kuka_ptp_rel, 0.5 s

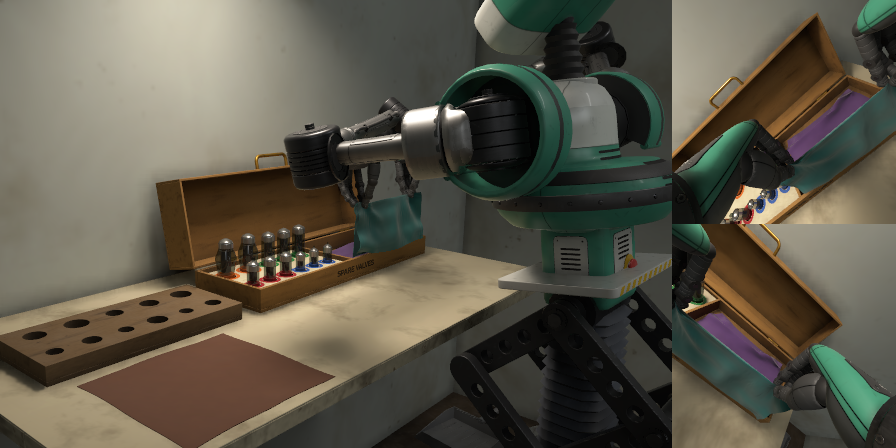R joints -26 131 22 115 83 -31 51, 530 -238 947, -1 0 -100, 98 19 -1, 0, tips 17 41 125, 22 53 126, 4 51 126, -13 47 122, -27 49 109. L joints 86 20 -77 103 44 -92 75, 515 -41 948, 0 0 -100, -100 3 0, 0, tips 15 -37 125, 20 -50 125, 4 -50 126, -12 -47 122, -28 -49 109. Torso joints 226. Base. Camera -423 1065 1209, 66 -72 -21, -73 -68 2

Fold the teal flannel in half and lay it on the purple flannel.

R: PTP_REL {A1 -5.87, A2 2.55, A3 1.22, A4 -3.41, A5 -3.42, A6 2.96, A7 3.39}
L: PTP_REL {A1 -2.02, A2 -0.02, A3 -1.34, A4 -2.83, A5 -2.21, A6 3.45, A7 -0.97}
L: GRIP(0.3)
